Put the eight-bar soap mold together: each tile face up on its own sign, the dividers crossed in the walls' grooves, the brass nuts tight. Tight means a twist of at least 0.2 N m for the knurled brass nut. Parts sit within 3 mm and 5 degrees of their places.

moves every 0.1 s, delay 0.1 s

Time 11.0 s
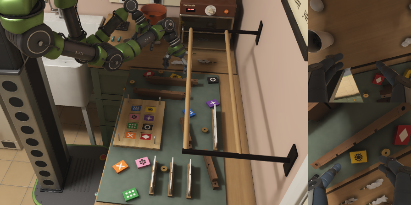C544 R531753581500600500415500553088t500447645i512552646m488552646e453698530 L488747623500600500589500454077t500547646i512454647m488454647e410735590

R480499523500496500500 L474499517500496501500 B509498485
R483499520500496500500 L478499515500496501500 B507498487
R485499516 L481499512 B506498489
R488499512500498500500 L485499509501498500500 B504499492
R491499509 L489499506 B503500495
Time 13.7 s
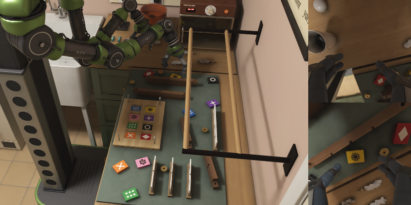C544 R530756582499600500415500552083t500449645i512550646m488550646e454697530 L486747625500600500589500455077t500547646i512454647m488454647e413735586

R504518491t500505500i500495500m500495500
R502517493t500505500i500495500m500495500
R501515495t500505500i500495500m500495500
R499511497t500505500i500495500m500495500
R499508499t500505500i500495500m500495500
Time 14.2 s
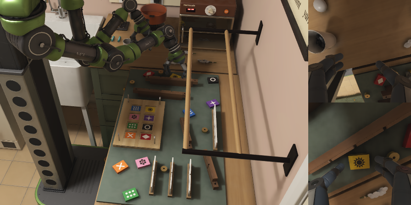C544 R531763580500600500414500552068t500457645i512542646m488542646e454698528 L486747625500600500589500455077t500547646i512454647m488454647e413735586

Rt500505500i500495500m500495500
Rt500505500i500495500m500495500
Rt500505500i500495500m500495500
Rt500505500i500495500m500495500
Rt500505500i500495500m500495500
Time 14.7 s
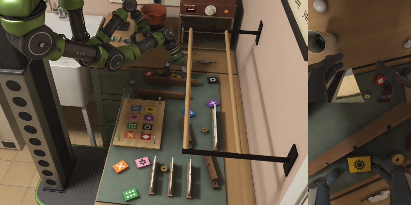C544 R531765580500600500414500552054t500464645i512535646m488535646e454698528 L486747625500600500589500455077t500547646i512454647m488454647e413735586

Rt500505500i500495500m500495500
Rt500501500i500500501m500500501
Rt500506499i500496500m500496500
Rt500512497i500491498m500491498
Rt500516496i500488497m500488497
R498496498i500488497m500488497
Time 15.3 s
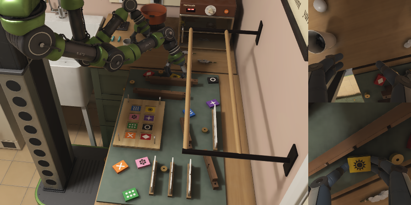C544 R531765580500600500414500552047t500468645i512532647m488532647e454698528 L486747625500600500589500455077t500547646i512454647m488454647e413735586

R498490498t500516496i500487497m500487497
R496480495500498500500
R492470490500497500500
R487465482500495500500
R481466472500493500500
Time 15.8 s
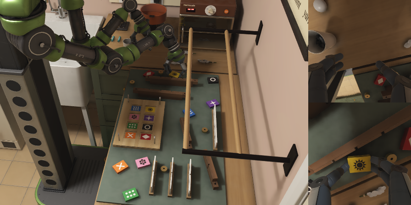C544 R529757577500600500413500549047t500468645i512532647m488532646e452703525 L486748625500600499589500455077t500547646i512454647m488454647e413735586

R476470462500491500500
R471474452500490500500
R468478445500489499500
R467481441500488499500
R466485440500488499500
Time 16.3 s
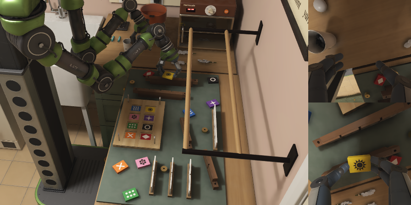C544 R518746559501600501407501536047t500468645i512532647m488532646e440719510 L486747625500600499589500455077t500547646i512454647m488454647e413735586

R466489439499488500500
R467493438499488500500
R468497438499489500500
R471503442499489500500
R475511448500491500500
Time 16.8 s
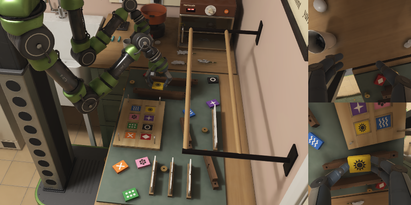C544 R505744534502600501402502521047t500468645i512532647m488532646e425730493 L486747625500600499589500455077t500547646i512454647m488454647e413735586

R480519456500492501500
R484527463500494502500
R489529471499495502500
R492526480
R495519488499498500500
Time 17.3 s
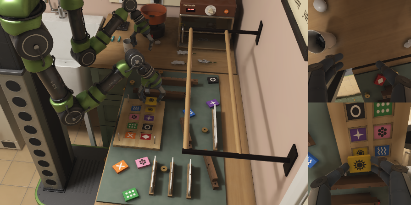C544 R499754519500600500401500512047t500468645i512532647m488532647e413734483 L486747625500600500589500455077t500547646i512454647m488454647e413735586

R497514494500499500500
R498509497
hold
hold
hold
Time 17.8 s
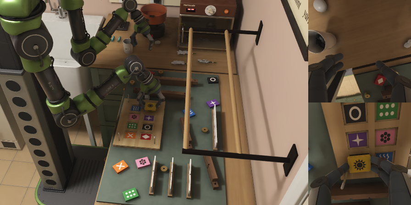C544 R499758518500600500401500511047t500468645i512532647m488532647e411734481 L486747625500600500589500455077t500547646i512454647m488454647e413735586

hold
R499504500
R498508501
R498511501
R499510500
R499507500
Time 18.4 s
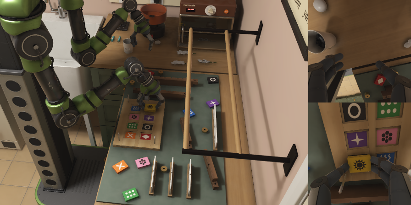C544 R499761518500600500401500511047t500468645i512532647m488532646e410734481 L486747625500600500589500455077t500547646i512454647m488454647e413735586

hold
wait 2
R499500499
R499497499
R499494499
R499492499
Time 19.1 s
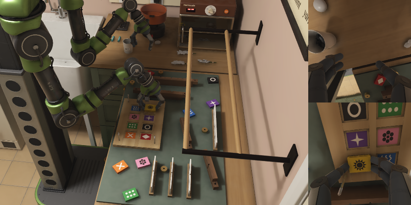C544 R499761518499600500401499511047t500468645i512532646m488532646e410734481 L487748625500600500589500455077t500547646i512454647m488454647e413735586

hold
hold
hold
hold
R499499499504500503500
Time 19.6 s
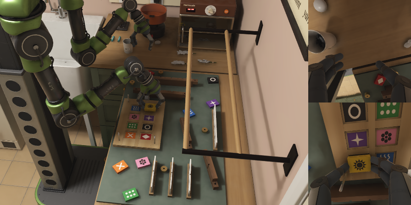C544 R499759518500600500401500511047t500468645i512532646m488532646e411734481 L486747625500600500589500455077t500547646i512454647m488454647e413735586

R499500499508500505500
R499503498
R499505499
R500505499
R500503499499500499500
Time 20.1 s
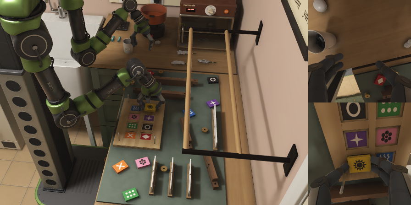C544 R499760518495600507401494510047t500468645i512532646m488532646e411734481 L486747625500600500589500455077t500547646i512454647m488454647e413735586

R499502500496500497500
R498503501493500496500
R498503501494500496500t500515497
R498503500496500498500
hold
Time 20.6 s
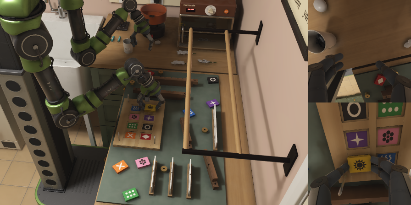C544 R499761518500600501401500511047t500468645i512532646m488532646e410734481 L486747625500600500589500455077t500547646i512454647m488454647e413735586

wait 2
R499500499
R499497499
R499494500
R499492500
hold
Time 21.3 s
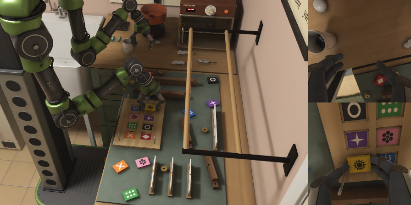C544 R499760518499600500401499511047t500468645i512531646m488532646e411734481 L487747625500600500589500455077t500547646i512454647m488454647e413735586

hold
R499498499
hold
hold
hold
R499499500497500503500
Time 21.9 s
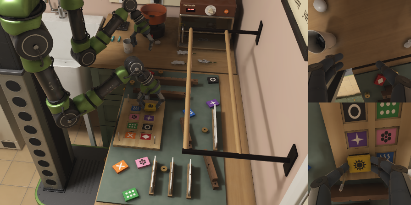C544 R499759518499600500401499511047t500468645i512531646m488532646e411734481 L486747625500600500589500455077t500547646i512454647m488454647e413735586

R499500500494500506500
R500502501494500506500
R500505500
R500505500
R499503500501500499500
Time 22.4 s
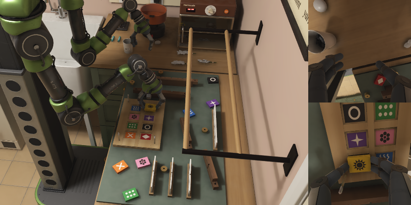C544 R499760518493600494401494511047t500468645i512531646m488532646e415733484 L487748625500600500589500455077t500547646i512454647m488454647e413735586

R498502499504500496500
R498502498506500494500
R498503498505500495500
hold
R498502499
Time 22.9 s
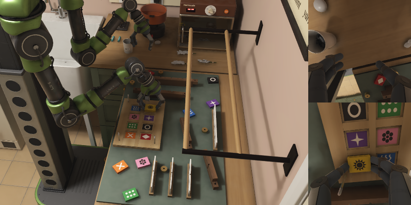C544 R499761518499600500401499511047t500468645i512531646m488532646e411734481 L486747625500600500589500455077t500547646i512454647m488454647e413735586

hold
hold
hold
R499501499500500500500t500511498i500490498m500490498 L500499494500501500500t500496500i500504500m500504500
R499500499t500504500i500497500m500497500 L502500487500502500500t500495500i500505500m500505500
R499498499t500499500i500501500m500501500 L505501475500503500500t500495500
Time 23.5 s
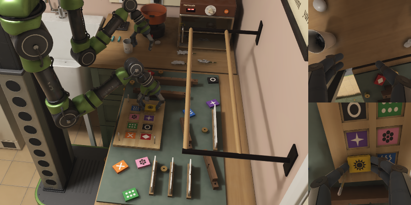C544 R499761518500600500401500511047t500467645i512532646m488532646e410734481 L487747623500600500589500454071t500545646i512456647m488456647e413735585

R499496499t500498500i500502500m500502500 L507502464500505500500
R499491499t500497500i500503500m500503500 L510503452500507500500t500488498i500509499m500509499
R501486499500501500500t500496500i500504500m500504500 L512504444500508500500t500496500i500503500m500503500
R506479499500504500500t500488500i500511500m500511500 L513507439500509499500t500502500i500499500m500499500
R513473498501509500500i500511500m500511500 L513510439500509499500i500497500m500497500
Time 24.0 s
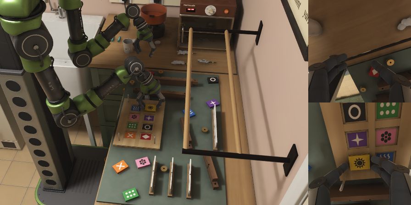C544 R499757518499600500401499512060t500461645i512538647m488538647e412734482 L491749604499600500584501446059t500538645i512462647m488462647e408735583

R524470496501516500500t500492500 L512514445500508499500
R534471495501522500500i500504500m500504500 L510517455500506500500
R542476494500527500500 L507518468499504500500
R547482494500530500500 L504516480499503500500
R549491495500532499500 L501513490
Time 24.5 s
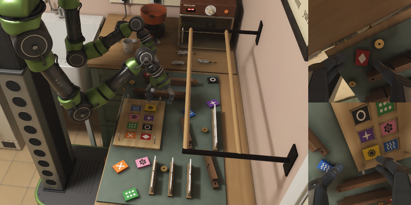C544 R513747516499600501409499541076t500453645i512546647m488546647e428730489 L496756587499600500579501439064t500541645i512460646m488460646e404734584

R550500496499533498500 L500510495
R552510496499534498500 L499506498
R553517496499535498500
R549521496499531499500
R542522496499527500500
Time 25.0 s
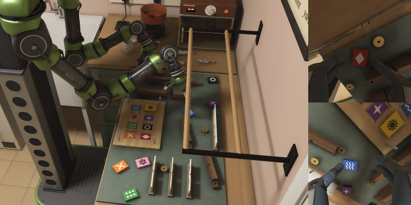C544 R535751515501600500438500579076t500453645i512546647m488546647e447720496 L496759586499600500579501438064t500541645i512460646m488460646e403734584

R531520497500519500500
R520516498501512500500
R510513499501506500500
R503510499
R500506499500501500500
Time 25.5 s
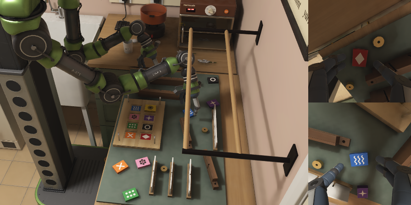C544 R544758514500600500454500589076t500453645i512546647m488546647e456714498 L496759586499600500579501439064t500541645i512460646m488460646e403734584

hold
hold
hold
R499504499t500504500i500496500m500496500 L499503499t500496500i500504500m500504500
R499507499500499500500t500505500i500495500m500495500 L499507499500500499500t500495500i500505500m500505500
R499511499t500505500i500495500m500495500 L499510499t500495500i500505500m500505500
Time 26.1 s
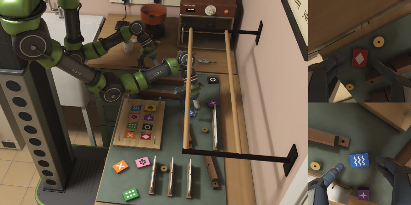C544 R544759514500600500454500589073t500455645i512544647m488544647e456714498 L496759586499600500579501439061t500540645i512461646m488461646e402734584

R500511500t500505500i500495500m500495500 L499511499t500495500i500505500m500505500
R500511500t500505500i500495500m500495500 L499510499t500495500i500505500m500505500
R499509500t500505500i500495500m500495500 L500509500t500495500i500505500m500505500
R499507499t500505500i500495500m500495500 L500506500t500495500i500505500m500505500
Rt500505500i500495500m500495500 L499504500t500495500i500505500m500505500
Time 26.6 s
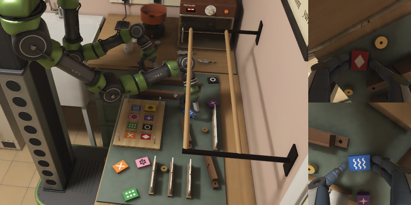C544 R544764514500600500453500588058t500462646i512537647m488537647e456714498 L496763586500600500579500438046t500532645i512469647m488469647e401734584

R499502499t500505500i500495500m500495500 L499502499t500495500i500505500m500505500
Rt500505500i500495500m500495500 Lt500495500i500505500m500505500
Rt500501500i500495500m500495500 Lt500498500i500505500m500505500
Rt500504499i500497499m500497499 Lt500497499i500502499m500502499
Rt500510498i500493499m500493499 Lt500491497i500506498m500506498
Rt500516496i500490498m500489498 Lt500485495i500510497m500510497
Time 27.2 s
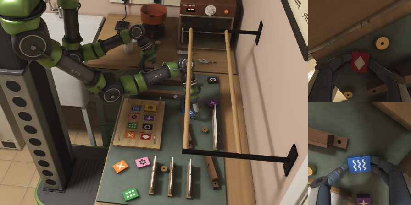C544 R544765514500600500453500588048t500467645i512532647m488532647e456714498 L496764586500600500579500439036t500527645i512474646m488473646e400734584

Rt500516496i500489498m500489498 Lt500485495i500511497m500511497
Rt500516496i500487497m500487497 Lt500486496i500512497m500512497
R497494500500499500500
R495488500500498500500
R488478501500495500500
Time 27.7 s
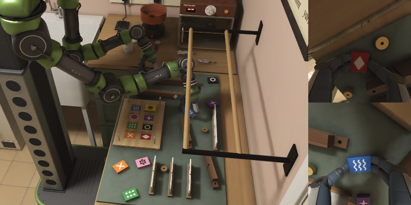C544 R544763514500600500452500588047t500468645i512532647m488532647e455715498 L496764586500600500579500439035t500526644i512474646m488474646e400734584

R480471503501491500500
R467467505501485500500
R456466507501480500500
R446469508501476500500
R441472507501474500500
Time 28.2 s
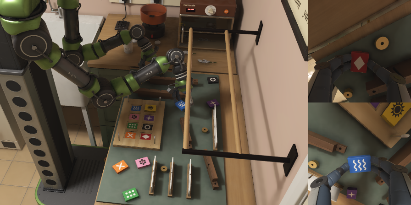C544 R531751517500600501435499576047t500468645i512532647m488532647e444722496 L496764586500600500579500439035t500526644i512474646m488474646e400734584

R439479507501473500500
R439485506501472500500
R437494505500472500500
R436501504500472500500
R435509503499472500500
